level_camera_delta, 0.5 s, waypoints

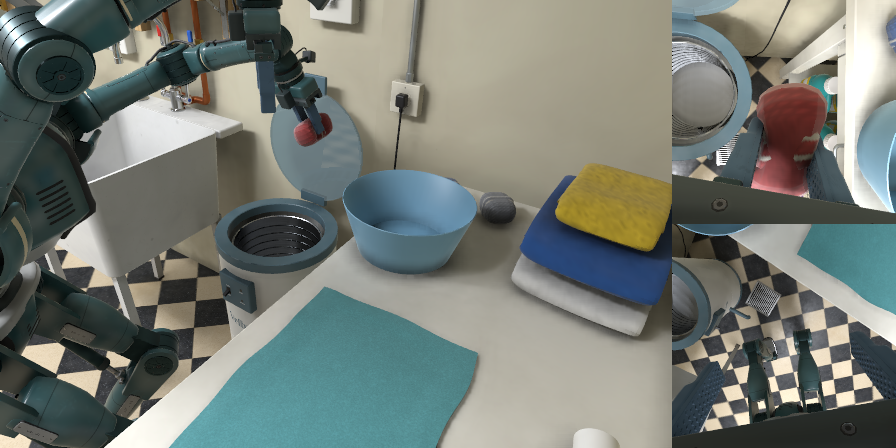R -104 211 703, 0 100 0, 18 0 -98, 110. L -49 392 1038, 37 92 14, 67 -15 -73, 35. Camera 1433, 1 54 84, 100 -2 0

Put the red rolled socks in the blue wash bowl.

R500500500 L553500428513534479499
